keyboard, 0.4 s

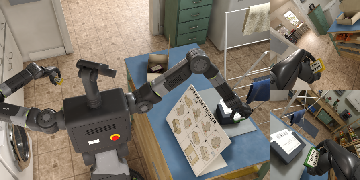R 537 1259 951, -2 100 0, 95 2 31, 47, tips 15 5 125, 15 88 126, 6 45 62, -10 42 56, -22 41 51. L -522 1163 1185, 7 99 8, -26 9 -96, 24, tips 15 -21 124, 16 -75 125, 6 -45 63, -10 -43 56, -22 -42 51. Base. Camera 1412, -3 73 68, 100 4 0

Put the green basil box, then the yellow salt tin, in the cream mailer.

R> a2 f1 w8 x15 L> x15
